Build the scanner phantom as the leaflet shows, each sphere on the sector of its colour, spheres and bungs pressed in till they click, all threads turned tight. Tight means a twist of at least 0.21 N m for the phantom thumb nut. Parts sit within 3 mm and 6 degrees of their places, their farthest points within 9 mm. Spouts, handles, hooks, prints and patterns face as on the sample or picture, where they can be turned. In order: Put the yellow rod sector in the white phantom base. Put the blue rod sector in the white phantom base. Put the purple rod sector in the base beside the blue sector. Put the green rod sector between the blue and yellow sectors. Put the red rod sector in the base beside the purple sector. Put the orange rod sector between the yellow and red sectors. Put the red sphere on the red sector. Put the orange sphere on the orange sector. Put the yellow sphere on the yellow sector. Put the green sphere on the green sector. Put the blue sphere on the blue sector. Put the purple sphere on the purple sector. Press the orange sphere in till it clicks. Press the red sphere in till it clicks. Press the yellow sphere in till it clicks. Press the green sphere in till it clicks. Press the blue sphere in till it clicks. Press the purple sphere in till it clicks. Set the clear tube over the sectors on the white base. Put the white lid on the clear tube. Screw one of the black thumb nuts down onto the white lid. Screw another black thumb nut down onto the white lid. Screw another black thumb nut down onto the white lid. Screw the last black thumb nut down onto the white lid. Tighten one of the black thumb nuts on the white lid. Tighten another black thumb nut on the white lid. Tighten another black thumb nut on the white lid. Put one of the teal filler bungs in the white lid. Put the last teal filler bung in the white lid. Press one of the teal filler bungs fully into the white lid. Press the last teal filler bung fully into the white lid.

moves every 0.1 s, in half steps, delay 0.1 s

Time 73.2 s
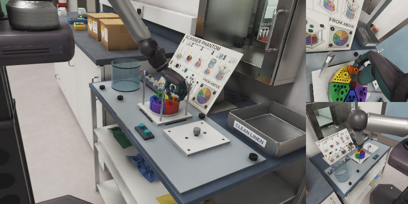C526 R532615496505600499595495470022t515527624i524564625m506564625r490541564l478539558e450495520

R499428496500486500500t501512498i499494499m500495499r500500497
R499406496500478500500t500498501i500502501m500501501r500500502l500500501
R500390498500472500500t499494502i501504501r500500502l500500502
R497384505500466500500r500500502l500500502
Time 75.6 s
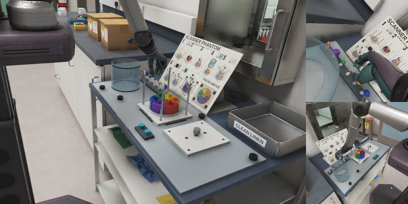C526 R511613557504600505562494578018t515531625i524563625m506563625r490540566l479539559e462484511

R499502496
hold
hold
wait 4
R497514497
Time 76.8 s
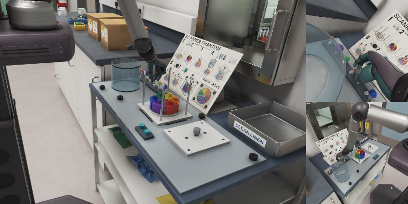C526 R511621557503600505561494579018t515531625i524563625m506563625r490540566l479539559e463491513

R500538498
R499524496
hold
hold
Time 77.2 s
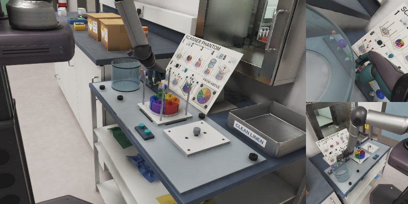C526 R511626557503600505561494579018t515531624i524563625m506563625r490540566l479539559e463496514

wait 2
Rt500505500i500495500m500495500
hold
Rt500506500i500495500m500495500
R500502498t500506500i500495500m500495500
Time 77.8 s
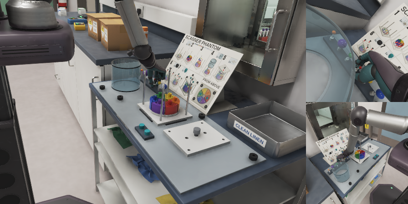C526 R511626557503600505561494579011t515534625i524559625m506559625r490540566l479539559e463496514

Rt500506500i500495500m500495500
Ri500494500m500495500
Rt500506498i499498499m500498499
Rt501513495i498496498m500496497r500500498l500500499
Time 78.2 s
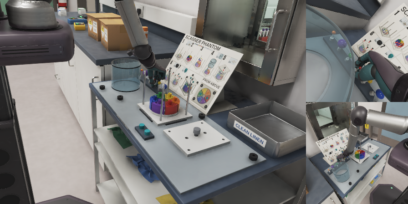C526 R511626557503600505561494579005t515535626i525555626m506555626r490540566l479539559e463496514

Rt502520493i498494497m500494496r500500497l501500497
Rt502520493i498492497m500493496r500500497
R500490498r500500497l501501497
R500470498m499492496r500500497
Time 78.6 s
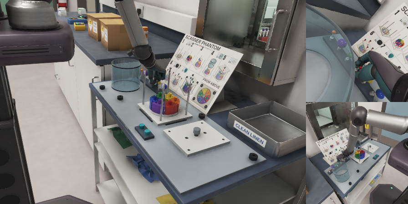C526 R511626557503600505561494579003t515537625i524555625m506555625r490540563l479539557e463496514

R500440498r500500497l500500498
R500410498r500500497l500500498
R499388496
R499378496r500501497l500501498
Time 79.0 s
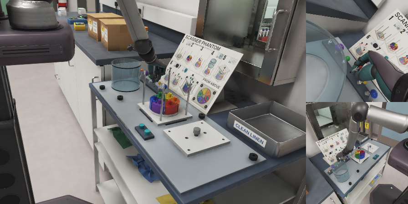C526 R511615557504600505562494579003t515538625i524555626m506555625r490540559l479540554e463483510

R500376484
R505382466
R511400438i498491496r499501499l500501499
R517426410e521426421
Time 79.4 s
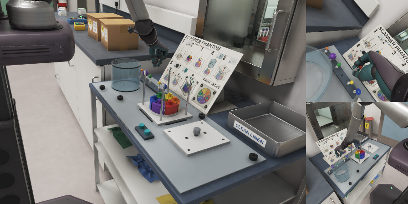C526 R512594553504600505561494579003t515538625i524555626m506555625r490541557l479541552e463464499

R520452389e530444422
R522474380r500502499l500500499e537460426
R524488376e541472427
R523494374e541478427
